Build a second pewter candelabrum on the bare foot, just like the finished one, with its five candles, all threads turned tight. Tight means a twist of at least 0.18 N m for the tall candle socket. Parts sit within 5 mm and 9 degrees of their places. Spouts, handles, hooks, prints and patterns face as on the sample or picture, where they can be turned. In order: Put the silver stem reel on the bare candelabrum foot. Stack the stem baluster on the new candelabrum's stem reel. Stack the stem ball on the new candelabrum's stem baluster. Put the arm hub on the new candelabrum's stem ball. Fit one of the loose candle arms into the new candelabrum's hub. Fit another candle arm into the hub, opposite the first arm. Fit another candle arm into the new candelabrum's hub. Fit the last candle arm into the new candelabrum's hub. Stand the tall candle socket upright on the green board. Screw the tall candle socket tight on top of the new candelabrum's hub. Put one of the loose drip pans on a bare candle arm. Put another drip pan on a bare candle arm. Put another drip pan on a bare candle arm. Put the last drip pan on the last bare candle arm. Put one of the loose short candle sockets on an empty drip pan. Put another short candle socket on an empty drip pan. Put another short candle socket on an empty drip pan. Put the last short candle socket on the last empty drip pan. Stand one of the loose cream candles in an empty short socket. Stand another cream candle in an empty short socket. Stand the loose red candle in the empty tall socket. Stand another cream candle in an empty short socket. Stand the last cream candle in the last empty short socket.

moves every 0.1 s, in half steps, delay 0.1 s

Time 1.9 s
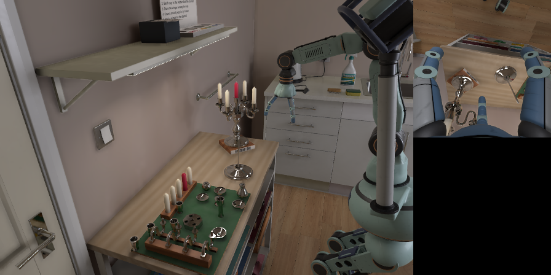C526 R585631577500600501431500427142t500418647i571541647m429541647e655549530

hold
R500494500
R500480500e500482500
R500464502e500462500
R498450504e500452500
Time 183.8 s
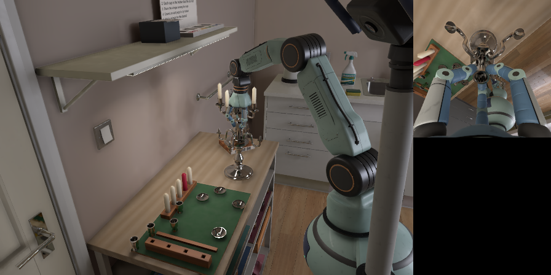C526 R530631552497600502597504475022t500480646i515508645m484509645e570543477

R500496498498604502500
R500496498498566500500
R500496498498524500500
Rt500521489i476489484m521483485
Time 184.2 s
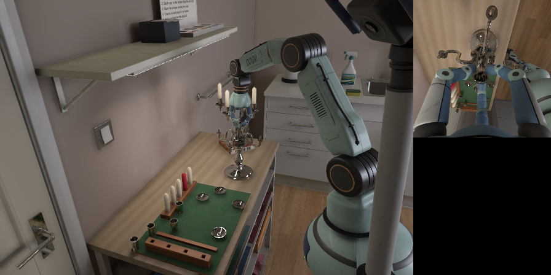C526 R530631552497600502565504424022t500480646i515508645m483509645e570543476

hold
hold
hold
Rt500511495i487494493m511491493
R500496498500498500500t500499500i500499500m501500500
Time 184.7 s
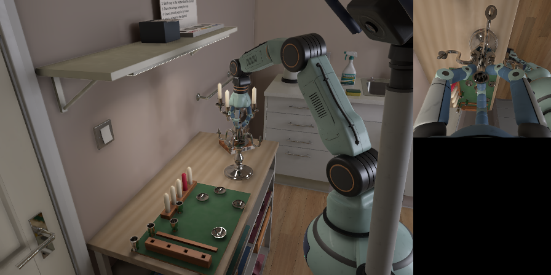C526 R530631552497600502565504424022t500480646i515508645m483509645e570543476

R500498498500496500500t500498500i502501500m498501500
R500498498500488500500t500497500i502502500m498501500
R500498500502450500500
R500500500502412498500
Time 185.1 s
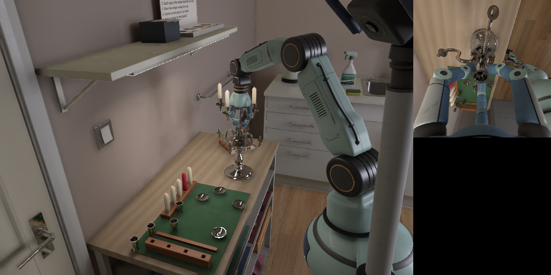C526 R530630552497600502572504431028t500476647i517510645m481510646e570543476

R500500500504394499500
R500500500504390499500
R500500500502388498500
R500500500502390498500i500499500
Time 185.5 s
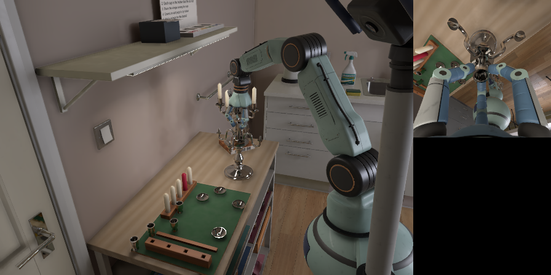C526 R530630552497600502600503502029t500476647i518511646m480510646e570543476

R500500500504388499500
R500500500504388499500
R498500500502390498500i500498499
R500500500502388498500
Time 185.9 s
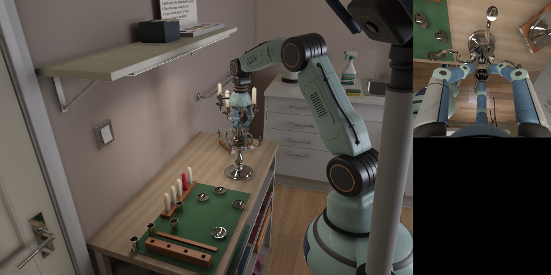C526 R530630552497600502566500575030t500476647i518512646m480510646e570543476

R500500498502388498500i499497499
R500500498504388499500i498497499
R500500498504388499500
R500500500502390498500
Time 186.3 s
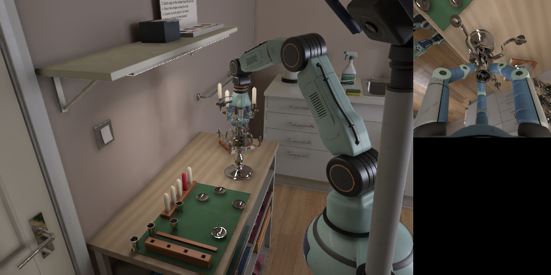C526 R530630552497600502489497599030t500476647i519511646m480510646e570543476

R500500500502388498500i497497498
R502500500502388498500i497497498
R502500500504390499500i497497498
R502500500504390499500
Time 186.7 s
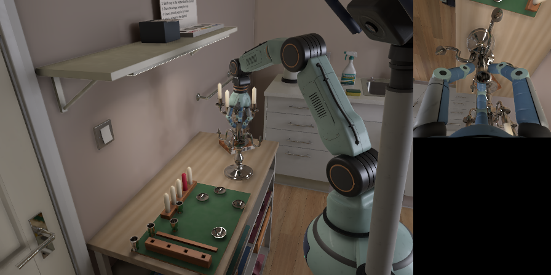C526 R530630552497600502419497559029t500476647i519510645m480510646e570543476

R500500500504388499500i497497499
R500500500502390498500
R500500500502388498500i497498499
R500500500504388499500
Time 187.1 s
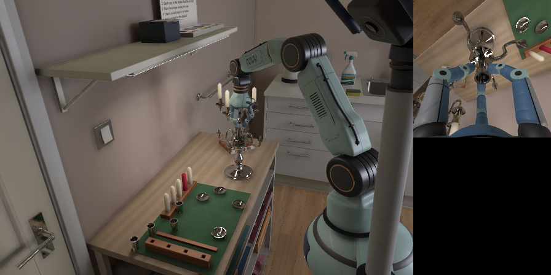C526 R530631552497600502402497480029t500476647i518509645m479510646e570543476

R502500500504388499500m502500499
R500498500504388499500i498499499
R500498500504390499500
R500500500504390499500i498500500
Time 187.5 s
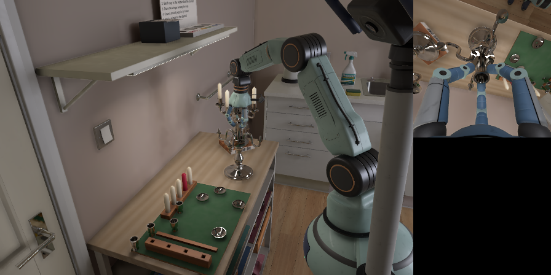C526 R530630552497600502449500414028t500476647i517509644m480510646e570543476

R500500500504388499500i499500500m502500500
R500500500502396498500
R500500500502434498500m501500500
hold
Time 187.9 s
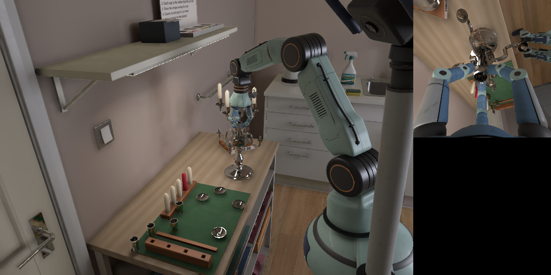C526 R530630552497600502523503403028t500476647i516510645m481510646e570543476

R500500500500496500500i500499500
Rm500499500
Ri501500500
Rt500505500i503502502m503499501
R500500500500502500500
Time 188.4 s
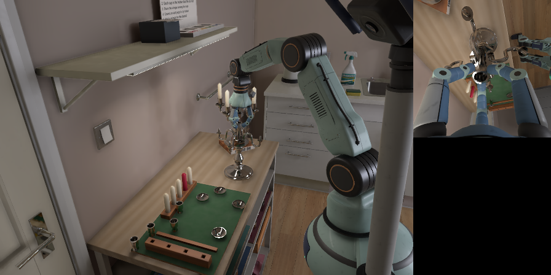C526 R530630552497600502527503404028t500476647i517510645m481510646e570543476

Rt500502500m501501501
R500500500500504500500t500507496i492495496m509495495
Rt500515493i481489490m518489489
R502500500500504500500t500521489i475485484m525485483
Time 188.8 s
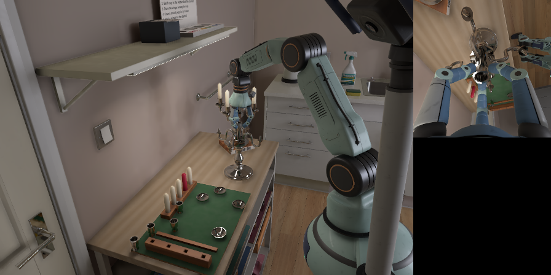C526 R530630552497600502525503403026t500478647i518510646m482511647e570543476

R502498500500512500500i478487486
R500498500498548500500t500514493i486492492m517488490
R500498500498588502500t500513494i487492493m515488491
R502498500498606502500
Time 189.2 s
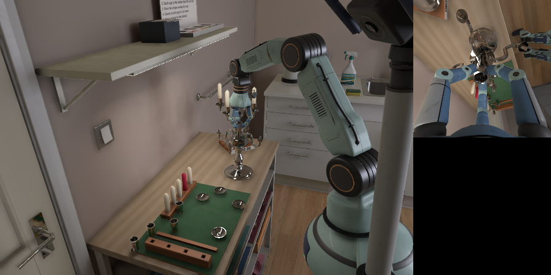C526 R530631552497600502509502400022t500480646i515509645m484511645e570543476

R502498500498610502500t500514493i485491491m517487489
R502498500496612501500t500516492i483490490m520485487
R502498500496612501500t500518491i480489488m522483485
R504498500496612501500i479488486m523483483
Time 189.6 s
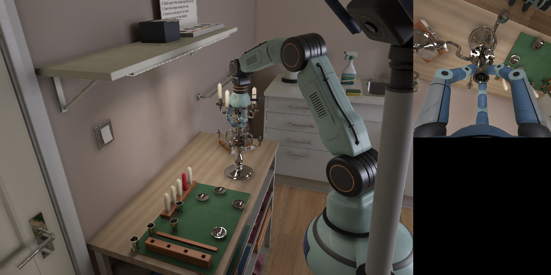C526 R530631552497600502434500425022t500480646i515509645m483511646e570543476

R504498500498610502500t500518491
R504498500498610502500m523482483
R504498500496610501500
R504498500496610501500
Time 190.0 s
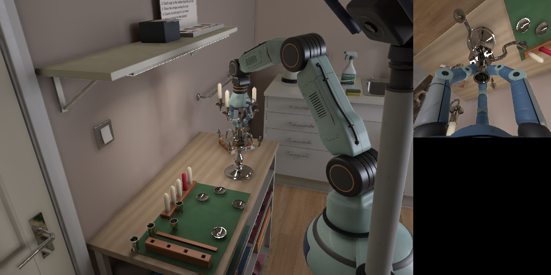C526 R530631552497600503400497498022t500481645i515509645m483511646e570543476

R504498499496612501500
R504498499496612501500
R504498499496612501500i477489486m520480484
R504498499498610502500i475491485
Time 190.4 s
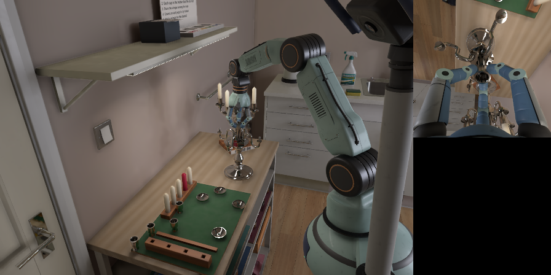C526 R530631552497600502431497572022t500481645i517508645m486512645e570543477

R502496496498606502500m517478485
R502496496498582502500i472495485m516477485
R500500500500462500500
Ri471498486m514474485
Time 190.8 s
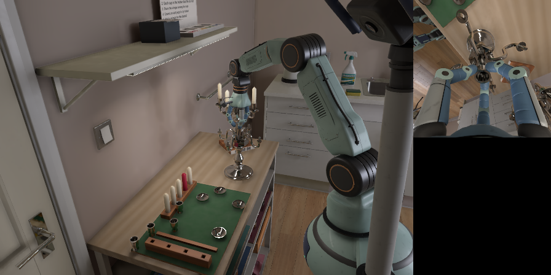C526 R530631552497600502496498600022t500481645i519504645m488514644e570543477

hold
hold
hold
R504500499500516500500t500519490i473494484m521477482
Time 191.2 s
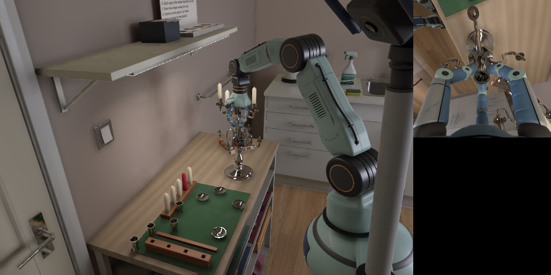C526 R529631552497600502467497594022t500481645i516508645m484510645e569544477

R502500500500530500500
R502500500500522500500
R502500500500510500500i472495484m521476482
hold
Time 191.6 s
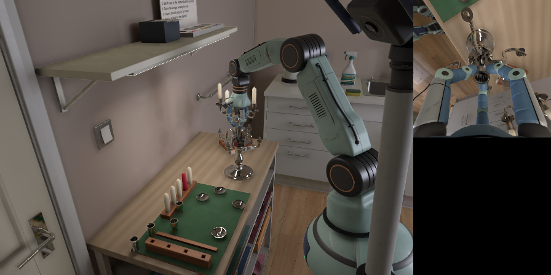C526 R530631552497600502479497598022t500481645i516507645m484511645e569544477

Ri472496484m520475482
Rt500515493i479494489m518482487
R502498500t500505498i492499497m506493497
R502496500t500499500i501501500m499500500
Rt500497500i502502500m497501500
Rt500495500i503503500m495502500
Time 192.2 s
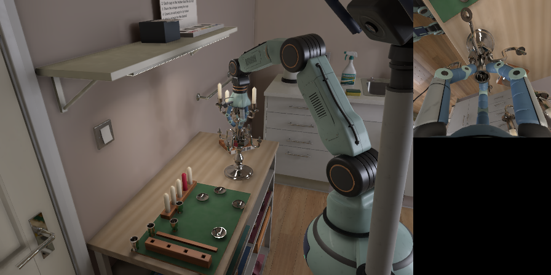C526 R530630552497600502480497598025t500479646i519507646m484513646e569544477

Rt500488500i510509500m488504500
Ri511510501m489504501
Rt500493501i507507501
R500498500t500496501i505504501m495502501
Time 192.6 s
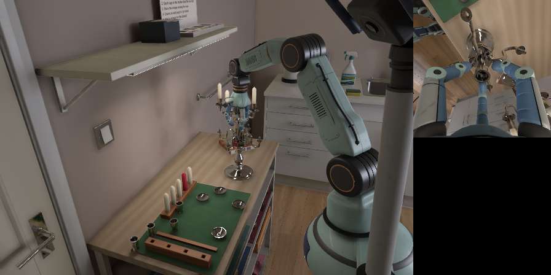C526 R530630552497600502481497598047t500468646i528515646m474516646e570543477

R500484498t500491500i508505500m491505500
R500468498m492504500
R500458496t500494500
R499456490
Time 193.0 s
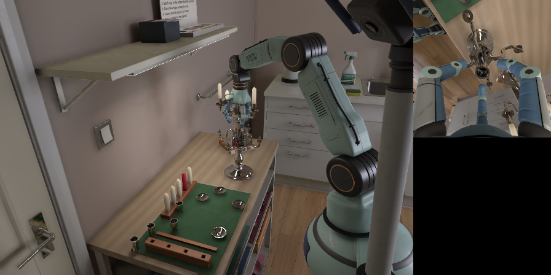C526 R530626552497600502481497598065t500459646i535520646m465520646e570543476

R496466469502500500500
R488482448502500498500
R481506429502500498500
R474528418502500498500
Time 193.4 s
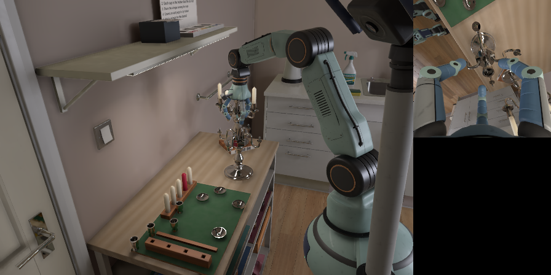C526 R528620544498600504481496598068t500458647i536521646m464521646e572538469

R472550416
R471564422502500500500
R470574432
R471580440500500500500
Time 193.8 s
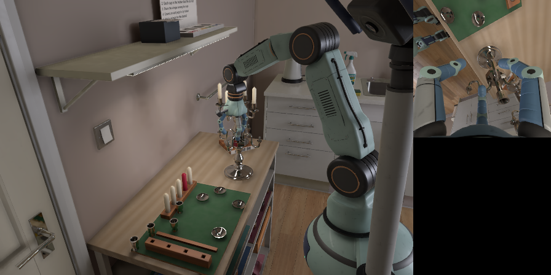C526 R522632527498600506481494598068t500458647i536521646m464521646e571534460

R470588448498498498500
R471592456
R470598464498500500500
R471598472496500500500
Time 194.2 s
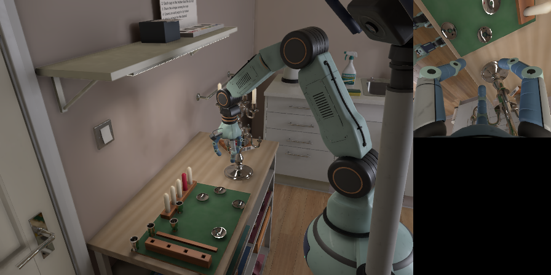C526 R516651516499600505480495598068t500458647i536521646m464521646e565537460

R470596480496500500500
R471594486496500500500
R473584491
R476572495498500502500
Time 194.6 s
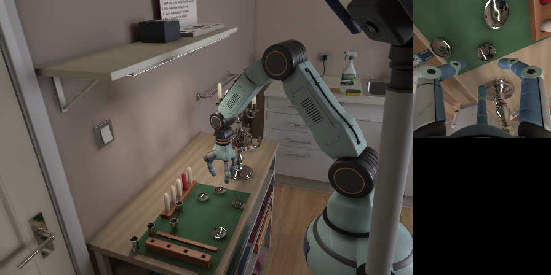C526 R510672512501600502480498598068t500458647i536521646m464521646e554546467

R482554500496500501500
R486540500
R492520501
R498506500
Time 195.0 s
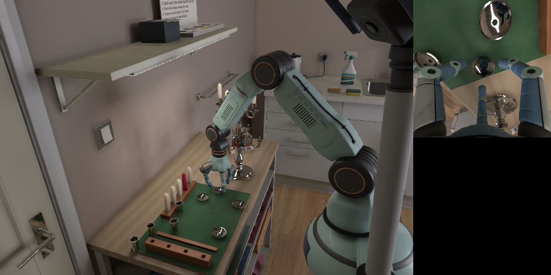C526 R506683511500600500480500598068t500458647i536521646m464521646e547554472

R500500500
hold
Rt500505500i496498500m504498500
R500510502
R497520506t500505500i496498500
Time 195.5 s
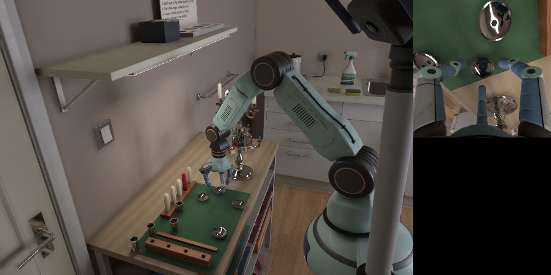C526 R506683511500600500480500598067t500459647i536521646m464520646e547555473

R497524506t500505500i496498500m504498500
R500522502t500505500i496498500m504498500
R500514500t500505500i496498500m504498500
Rt500505500i496498500m504498500
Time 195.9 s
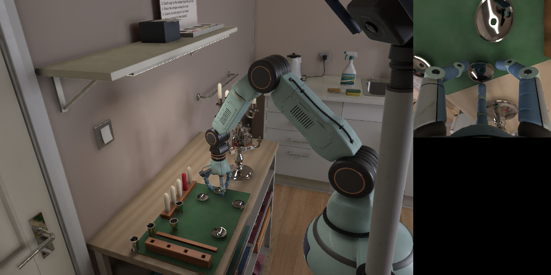C526 R505688512500600500480500598055t500466647i531518646m469518646e545558475

R500500500t500506500i496498500m504498500
Rt500501500i496498500m501499500
Rt500502499i498499499m501498499
Rt500506498i493496498m507495498
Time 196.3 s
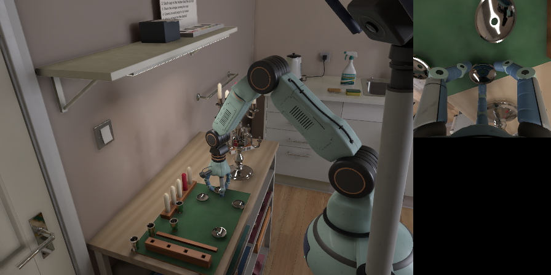C526 R505689512500600500480500598048t500470647i528517647m472517647e545558475

Rt500511496i489493496m513492496
Rt500512496i487492495m515492495
hold
Rm513492495
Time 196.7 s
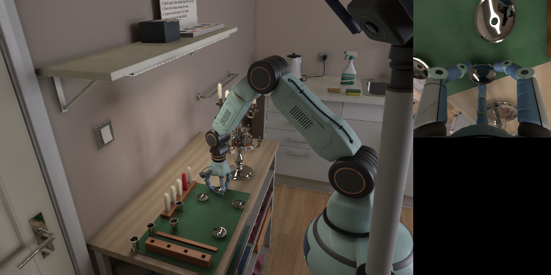C526 R505689512500600500480500598046t500471646i527516646m473516646e545558475

hold
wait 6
R500484500
R502464500
R512444499502500500500
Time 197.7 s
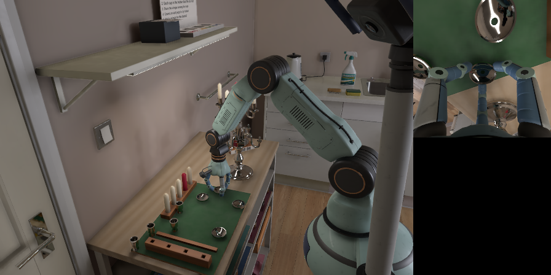C526 R505687512500600500480500598046t500471646i527516646m473516646e545557474

R525430497504500500500
R536420498504500500500
R546412502504500499500
R554412505504500499500
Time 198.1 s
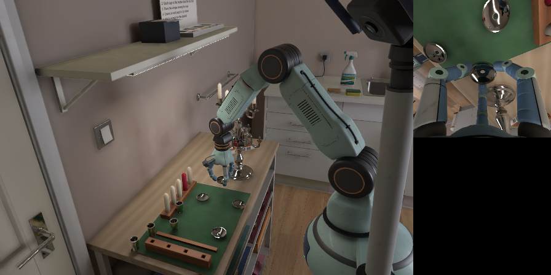C526 R510673512499600503480497598046t500471646i527516646m473516646e553547468

R557412509
R561416516502500500500
R562420522
R563422528
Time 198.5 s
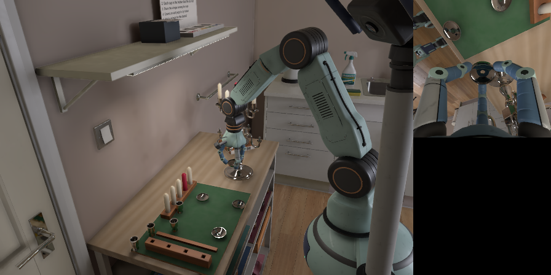C526 R522654514499600505480495598046t500471646i527516646m473516646e567536460

R562426536
R563432548
R561438558
R556448569
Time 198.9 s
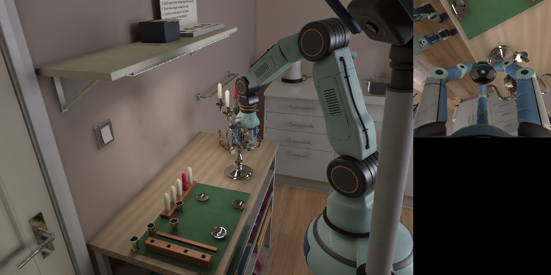C526 R536638522499600505480495598046t500471646i527516646m473516646e577531455

R551458579498500500500
R541472590
R532482599498500500500
R522496603496500500500
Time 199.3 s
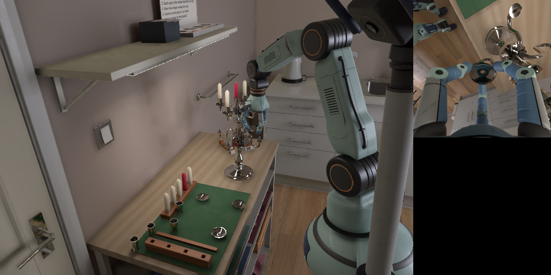C526 R547628539499600504480496598046t500471646i527516646m473516646e579533462

R513506604496500500500
R504516601496500500500
R496520596
R492522582498500500500
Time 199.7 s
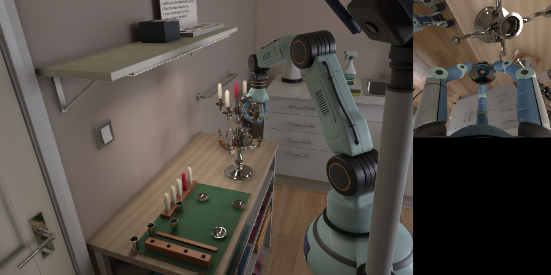C526 R550629561499600500480500598046t500471646i527516646m473516646e577544481

R490518565498500502500
R490514547498500502500
R492510533
R494506517500500500500
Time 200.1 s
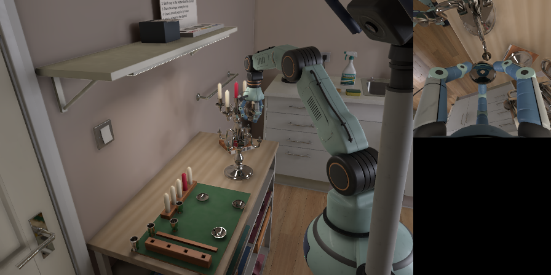C526 R548633575498600497479502598046t500471646i527516646m473516646e574557495

Ri486493495m513491495
hold
hold
hold
